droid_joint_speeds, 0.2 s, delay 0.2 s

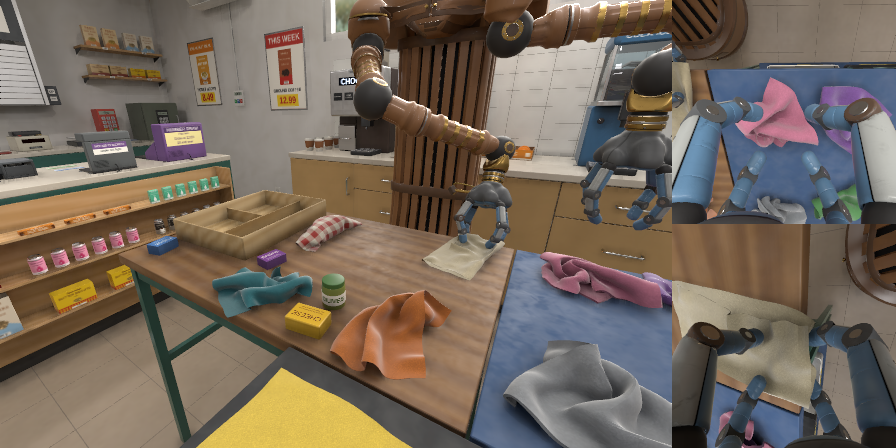R joints -25 69 -113 98 46 -89 2, 327 283 10, 42 -1 -91, -62 73 -29, 80, tips 0 -49 179, 49 0 178, 0 51 179, -49 0 178. L joints 103 93 -114 128 77 -69 -19, 380 556 159, 0 0 -100, -71 71 0, 79, tips 0 49 179, 49 0 179, 0 -49 179, -49 0 179. Torso joints 436. Base. Camera 1256 401 391, -77 -53 -36, -56 83 -2

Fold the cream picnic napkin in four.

[0.11, -0.01, 0.09, 0.00, 0.18, 0.11, -0.19, 0.69, 0.000, 0.009, -0.001, -0.007, 0.000, -0.001, -0.001, -0.005, 0.002, 0.009, 0.000, 0.000, 0.00, 0.00, 0.00, 0.00, 0.00, 0.00, 0.00, 0.60, 0.000, 0.000, 0.000, 0.000, 0.000, 0.000, 0.000, 0.000, 0.000, 0.000, 0.000, 0.000, 0.000, 0.000, 0.000, 0.00]
